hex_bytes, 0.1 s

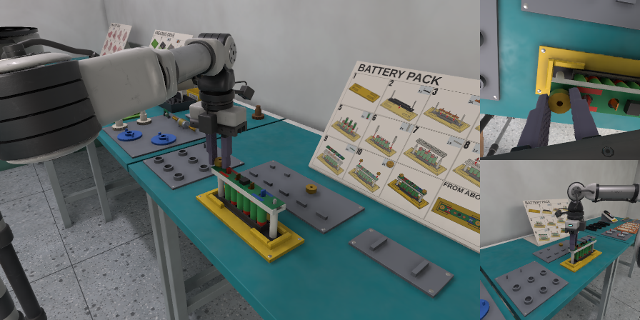R -48 312 622, -1 100 -1, 85 0 -52, 23. Base. Camera 409, -1 45 89, 100 1 0

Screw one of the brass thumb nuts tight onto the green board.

7FF7FF8007F6819A7CE24800800800
